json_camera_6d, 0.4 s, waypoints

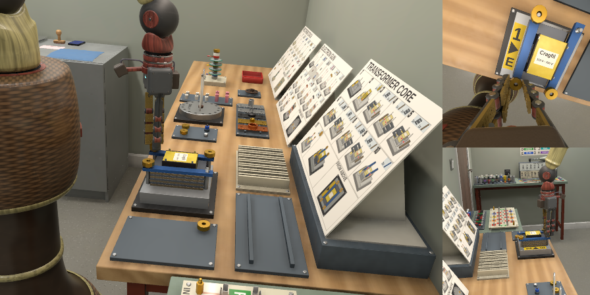R -156 -20 968, -10 91 41, 30 42 -86, 24. Base. Camera 498, 9 -91 -41
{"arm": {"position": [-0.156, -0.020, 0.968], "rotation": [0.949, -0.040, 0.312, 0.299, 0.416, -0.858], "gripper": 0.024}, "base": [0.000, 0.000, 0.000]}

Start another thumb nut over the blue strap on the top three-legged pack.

{"arm": {"position": [-0.156, -0.021, 0.970], "rotation": [0.802, 0.310, -0.510, -0.590, 0.277, -0.759], "gripper": 0.015}, "base": [0.000, 0.000, 0.000]}
